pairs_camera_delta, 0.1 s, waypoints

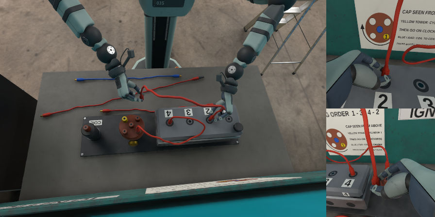R -87 -45 694, 71 39 58, -19 91 -37, 4, tips 13 28 104, 13 50 106, 6 38 52, -9 36 47. L 203 35 729, -70 60 39, -51 -80 30, 2, tips 14 -31 104, 14 -52 106, 5 -38 53, -8 -36 47. Base. Camera 829, 7 -37 -92

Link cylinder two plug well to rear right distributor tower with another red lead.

R: position x=+0 y=+2 z=+0 rotation rx=+0.5 ry=-0.2 rz=+0.1 grip=-4 thumb thumb_x=+1 thumb_y=+17 thumb_z=-6 index index_x=+3 index_y=-18 index_z=-7 middle middle_x=+0 middle_y=-1 middle_z=+0 ring ring_x=+0 ring_y=-1 ring_z=+1 | L: position x=-2 y=+7 z=+28 rotation rx=+1.4 ry=+0.2 rz=+0.3 grip=-2 thumb thumb_x=+4 thumb_y=-33 thumb_z=-18 index index_x=+6 index_y=+34 index_z=-19 middle middle_x=+0 middle_y=+0 middle_z=+0 ring ring_x=+0 ring_y=+0 ring_z=+0 | base forward=+0 left=+0 turn_left=+0.0
